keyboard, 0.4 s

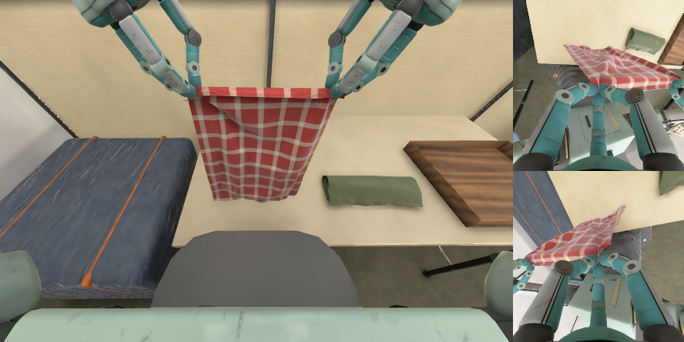R 122 112 259, -38 93 -1, 62 25 -74, 2, tips 0 -8 147, 8 5 147, -8 5 147. L -102 113 260, 38 93 1, 70 -29 65, 1, tips 0 9 146, 7 -5 147, -7 -4 147. Base. Head 0 50. Camera 527, 0 77 64, 100 0 0

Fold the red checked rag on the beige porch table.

R> x2 L> z4
